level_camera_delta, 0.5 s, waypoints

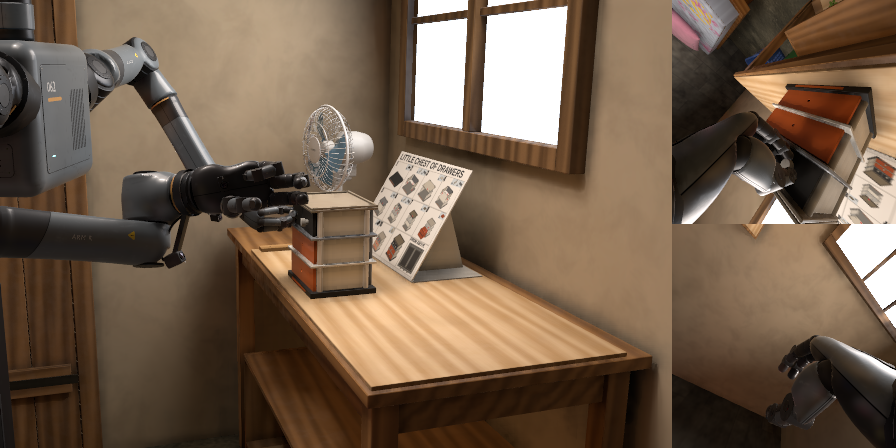R -75 164 917, 52 -12 -84, 83 -15 54, 50, tips 17 14 124, 27 80 125, 6 80 125, -13 40 67. L -105 340 1672, 95 0 32, -29 -43 85, 10, tips 17 -30 124, 24 -57 125, 6 -57 124, -13 -41 58. Base. Camera 1262, 0 21 98, 100 -1 0

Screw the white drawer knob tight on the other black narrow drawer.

R499500500500500500501t500500500i500500500m500500500r500500500 L500498500577500526490t501490497i499506498m500504498r500499499 B500500500
